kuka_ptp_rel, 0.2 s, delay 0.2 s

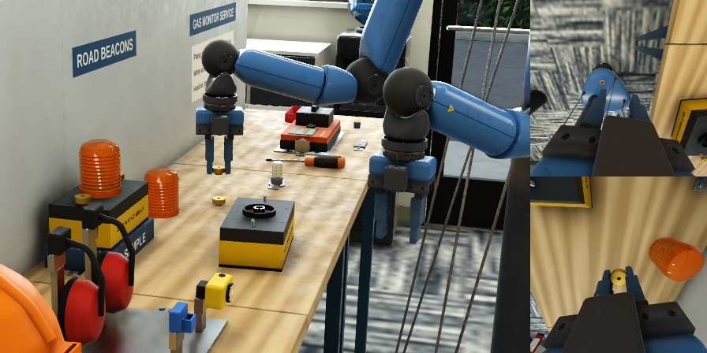R joints 5 12 94 0 -106 -78, 507 -250 952, 0 0 -100, 96 -29 0, 26. L joints 9 -6 119 0 -113 36, 379 264 972, -1 0 -100, 71 -71 0, 43. Torso joints 807. Base. Camera 1061 1412 1426, -35 -90 -27, -93 36 3

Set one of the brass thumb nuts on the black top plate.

R: PTP_REL {A1 -5.83, A2 1.85, A3 -0.62, A4 0.35, A5 -1.20, A6 -14.08}
R: GRIP(0.0)
